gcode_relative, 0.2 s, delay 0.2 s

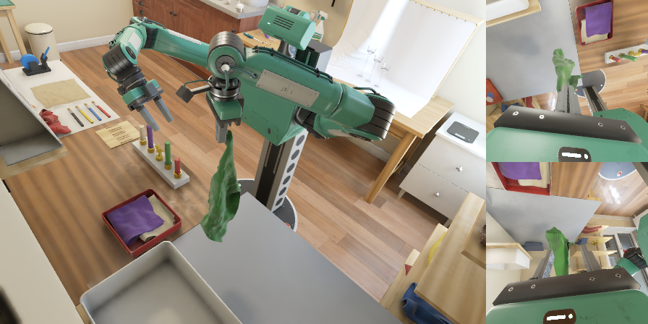R 592 -13 1169, -20 67 -71, -94 -34 -5, 55. L 583 235 1274, -6 -1 -100, -38 -93 3, 2. Base. Camera 991 646 1727, -58 -46 -67, -71 69 14

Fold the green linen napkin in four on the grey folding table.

T1 G91 G1 X2.2 Y2.8 Z-12.5 A6.4 B2.2 C-3.3 S55.1
T2 G91 G1 X-0.5 Y-0.4 Z0.2 A0.0 B-0.7 C-4.0 S0.1
